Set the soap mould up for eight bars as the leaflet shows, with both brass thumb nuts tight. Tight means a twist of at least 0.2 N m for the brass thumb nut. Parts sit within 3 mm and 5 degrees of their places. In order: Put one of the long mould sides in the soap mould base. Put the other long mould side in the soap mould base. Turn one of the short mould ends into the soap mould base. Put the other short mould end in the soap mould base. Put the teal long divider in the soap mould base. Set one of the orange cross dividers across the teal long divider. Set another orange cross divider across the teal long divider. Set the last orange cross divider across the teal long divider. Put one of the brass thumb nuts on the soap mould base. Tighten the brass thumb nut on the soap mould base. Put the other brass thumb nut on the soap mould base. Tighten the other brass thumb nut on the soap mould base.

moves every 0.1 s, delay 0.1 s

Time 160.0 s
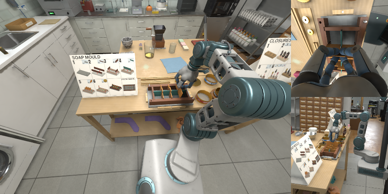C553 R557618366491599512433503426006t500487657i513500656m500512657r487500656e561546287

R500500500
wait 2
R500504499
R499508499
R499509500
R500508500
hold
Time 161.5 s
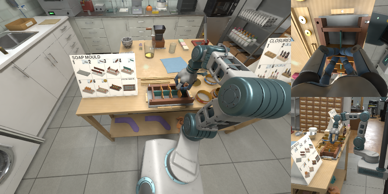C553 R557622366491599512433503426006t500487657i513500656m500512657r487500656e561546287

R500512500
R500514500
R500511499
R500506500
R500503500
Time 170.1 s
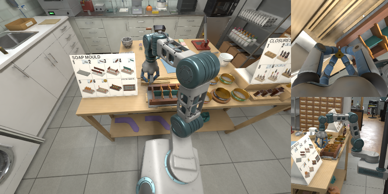C553 R505621380500600500517500401020t500481656i519500656m500520657r480500657e539549316

R500515500
R500514500
R500510500
R500506500t500518491
R500503500
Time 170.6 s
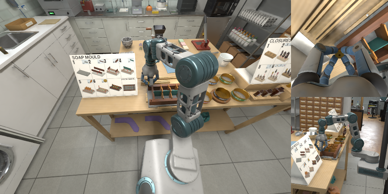C553 R505627380500600500517500401020t500481656i519500656m500519657r480500657e539549317

hold
hold
R500500500
hold
hold
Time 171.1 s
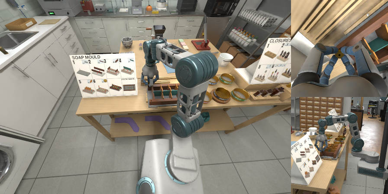C553 R505627380500600500517500401020t500481656i519500656m500519656r480500657e539549317

hold
R500504500500499500500
R500507500500501500500
R500505500500513500500
R500501500500527500500
R500501500500541500500
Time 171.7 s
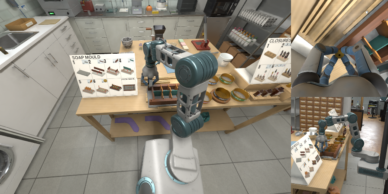C553 R505629380500600500498500400020t500481656i519500657m500519656r481500657e538549317

R500501500500550500500
R500501500500555500500
R500501500500555500500
R500501500500555500500
R500501500500555500500
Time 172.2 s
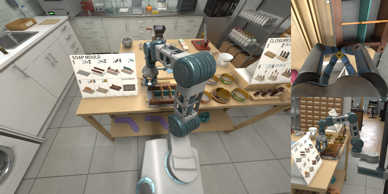C553 R505629380500600500417500444020t500481656i519500657m500519656r481500657e536548316

R500501500499555500500
R500501500499555500500
R500501500500555500500
R499501500500555499500
R499501500500555500500
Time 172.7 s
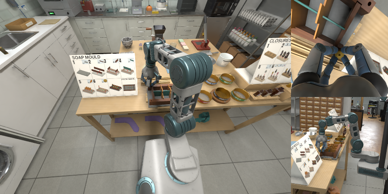C553 R505629380500600500409500541020t500481656i519500657m500519656r481500657e532548314

R499501500500555500500
R500501500500555500500
R500501500499555500500
R500501500500555500500
R499501500500555500500
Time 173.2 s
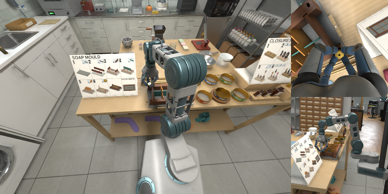C553 R505629380500600500487500599020t500481656i519500657m500519656r481500657e527548313

R499501500500555500500
R499501500500554500500
R499501500500554500500
R500501500500555500500
R500501500500555500500
